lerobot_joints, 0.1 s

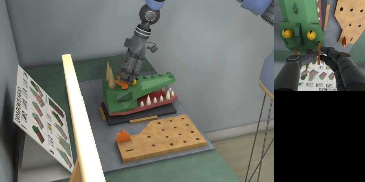R joints 122 31 -111 116 -69 -1 76, 778 -78 218, 40 5 -92, -14 99 0, 0, tips 0 -13 176, 15 10 178, -15 10 178. Torso joints 634. Base. Camera 870 1090 809, -10 -87 -49, -99 13 -3
{"j1.pos": 121.6, "j2.pos": 30.6, "j3.pos": -111.2, "j4.pos": 115.7, "j5.pos": -68.7, "j6.pos": -1.0, "j7.pos": 76.0, "grip.pos": 0, "thumb_x.pos": 0.0, "thumb_y.pos": -13.1, "thumb_z.pos": 175.7, "index_x.pos": 15.2, "index_y.pos": 9.9, "index_z.pos": 177.9, "middle_x.pos": -15.2, "middle_y.pos": 9.8, "middle_z.pos": 177.5, "t1.pos": 634.0, "forward.pos": 0.0, "left.pos": 0.0, "turn_left.pos": 0.0}

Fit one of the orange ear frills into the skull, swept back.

{"j1.pos": 121.5, "j2.pos": 30.6, "j3.pos": -111.3, "j4.pos": 115.8, "j5.pos": -68.6, "j6.pos": -1.2, "j7.pos": 76.0, "grip.pos": 0, "thumb_x.pos": 0.0, "thumb_y.pos": 2.3, "thumb_z.pos": 168.7, "index_x.pos": 15.2, "index_y.pos": -3.8, "index_z.pos": 171.6, "middle_x.pos": -15.2, "middle_y.pos": -2.3, "middle_z.pos": 172.4, "t1.pos": 634.0, "forward.pos": 0.0, "left.pos": 0.1, "turn_left.pos": 0.0}
